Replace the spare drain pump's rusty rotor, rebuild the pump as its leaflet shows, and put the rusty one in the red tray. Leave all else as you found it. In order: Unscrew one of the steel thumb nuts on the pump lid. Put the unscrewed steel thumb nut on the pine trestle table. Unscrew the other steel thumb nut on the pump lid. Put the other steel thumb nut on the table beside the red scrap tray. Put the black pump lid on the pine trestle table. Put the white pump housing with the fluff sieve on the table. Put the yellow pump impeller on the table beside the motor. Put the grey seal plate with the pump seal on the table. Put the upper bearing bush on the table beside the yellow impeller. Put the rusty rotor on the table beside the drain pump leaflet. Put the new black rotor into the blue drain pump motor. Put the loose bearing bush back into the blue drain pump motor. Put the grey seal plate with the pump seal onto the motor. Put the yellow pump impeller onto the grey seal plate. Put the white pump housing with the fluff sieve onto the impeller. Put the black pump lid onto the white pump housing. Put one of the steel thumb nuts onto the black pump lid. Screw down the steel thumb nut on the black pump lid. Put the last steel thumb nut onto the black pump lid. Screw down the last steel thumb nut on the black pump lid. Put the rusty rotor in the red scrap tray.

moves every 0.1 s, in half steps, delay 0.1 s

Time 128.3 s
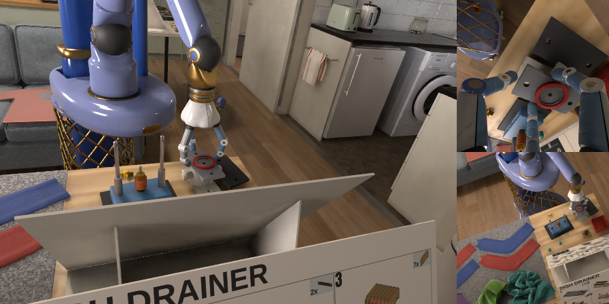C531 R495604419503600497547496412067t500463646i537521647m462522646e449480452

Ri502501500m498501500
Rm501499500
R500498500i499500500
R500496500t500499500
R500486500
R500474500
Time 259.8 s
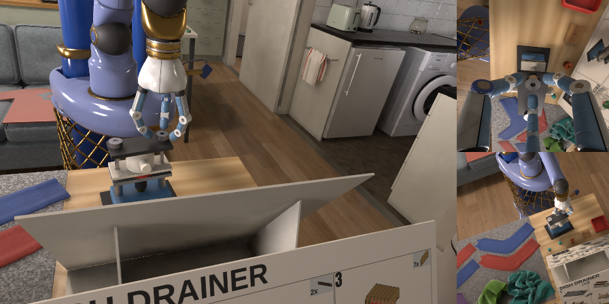C531 R477574391500600501515501401038t500473647i523513647m477513647e445477458

R500500500500380500500
R500500500500380500500
R500500500500380500500
R500500500500380500500
R500500500500380500500
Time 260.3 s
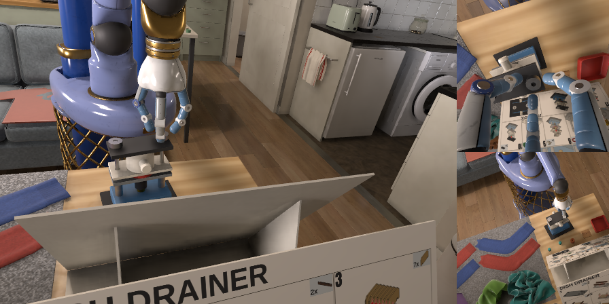C531 R477574391500600501598500480038t500473647i523513647m477513647e441476456

R500500500500378500500
R500500500500380500500
R500502500500382500500
R500506500500380500500t500501500i498500500m501499500
R500508500500380500500t500504499i494497498m505497498
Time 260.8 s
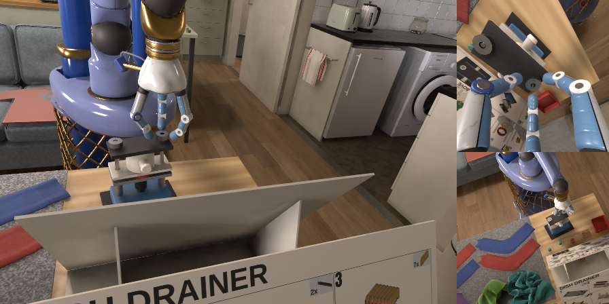C531 R477574391501600501570499572038t500473647i523513647m477513647e438477454

R500508500500380500500t500502500i498499500m502499500
R500506500500380500500t500504499i495497498m505497498
R500506500500386500500t500500501i502501500m499501500
R500504500500410500500m499501500
R500502502500434500500t500499500m498501501
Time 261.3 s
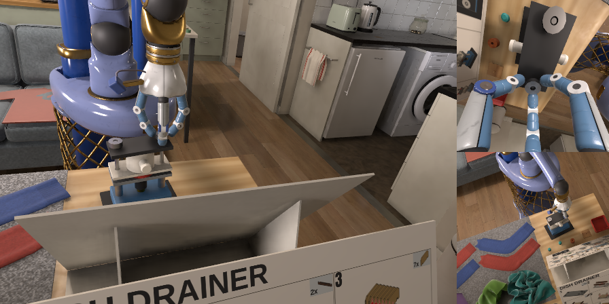C531 R477576391500600501465499594031t500476647i520512646m480512646e435478450

R499504502500448500500e459508475
R499504502500450500500e424520449
R497498497500458498500t500505500i497498500m503498500e421526447
R501496498500476498500t500504500m504498500
Rt500504500m504498500e482508486
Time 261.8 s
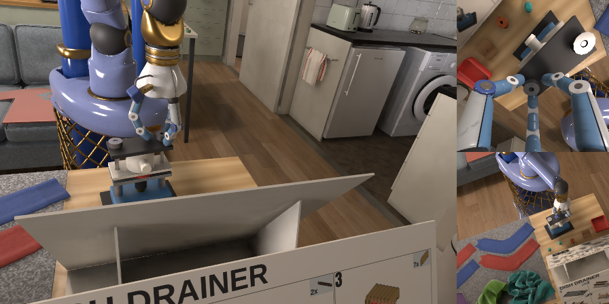C531 R477576391500600500431500573028t500479646i520511646m481511646e422481442

R502500501500498500500t500505500i497498500m504498500
Ri497498500m504498500
Rt500499500i497498500m501499500
Ri496498501m499500500
R500500500502502500500t500504498i498499499m503498498
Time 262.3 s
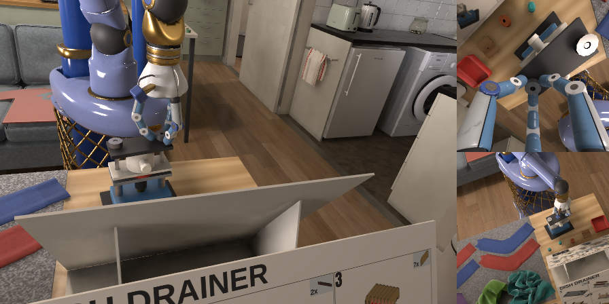C531 R477576391500600500431500572023t500480647i517509647m483510647e420482441

R500500500500536500500t500509497i494497497m508495496e497502497
R500500500500584500500t500510497i492496495m510494496
R500498500500612500500i490495495m510493495
R500498500500620500500t500509497i489495495m511493495
R500498500500620500500t500510496i488495494m512492494
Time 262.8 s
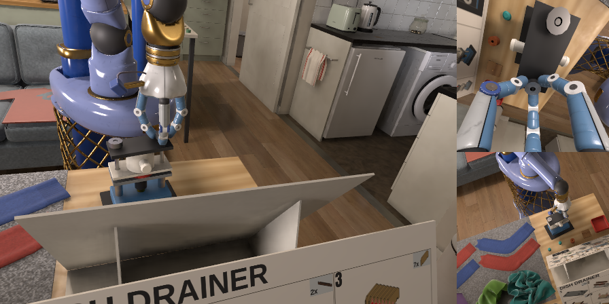C531 R477576391500600501496499600020t500483647i516508646m485510646e424480443

R500498500500622500500
R500498500500622502500
R500498500500620502500
R500498500500620500500m512491493
R500498500500620500500
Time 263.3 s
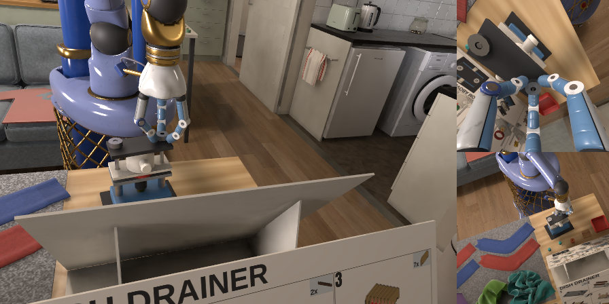C531 R477576391500600501582499557020t500483647i516509646m485510646e429479446

R500498500500622500500
R500498500500620500500
R500498500500620500500
R500498498500622500500i487496494
R500498498500622500500
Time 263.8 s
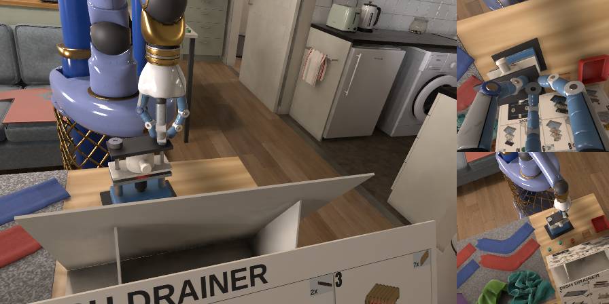C531 R477577392500600501587500451020t500483647i516509646m485510646e434477450

R500498498500622500500
R500498498500620500500
R500498498500620500500
R498498499500620500500
R498498499500622500500
